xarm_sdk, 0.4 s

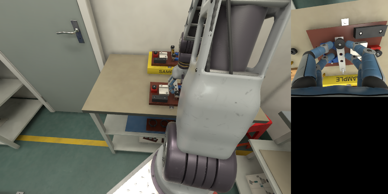R 553 -293 77, 1 -1 -100, 74 68 0, 30, tips 18 -23 146, 18 23 147, -18 22 146, -18 -22 146. Base. Camera 287 141 543, 52 -42 -74, -63 -78 0
arm.set_servo_cartesian([553.3, -293.4, 76.5, -180.0, 0.7, 132.6])
arm.set_gripper_position(201)
arm.move_thumb(18.0, -23.0, 146.3)
arm.move_index(18.4, 22.9, 146.7)
arm.move_middle(-18.4, 21.9, 146.2)
arm.move_ring(-18.4, -22.5, 146.3)
base.move(0.0, 0.0, 0.0)

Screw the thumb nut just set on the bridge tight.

arm.set_servo_cartesian([559.5, -276.8, 76.5, -179.4, 0.3, 190.3])
arm.set_gripper_position(199)
arm.move_thumb(18.0, -22.6, 145.8)
arm.move_index(18.4, 22.1, 146.4)
arm.move_middle(-18.4, 21.5, 146.4)
arm.move_ring(-18.4, -22.6, 146.2)
base.move(0.0, 0.1, 0.0)
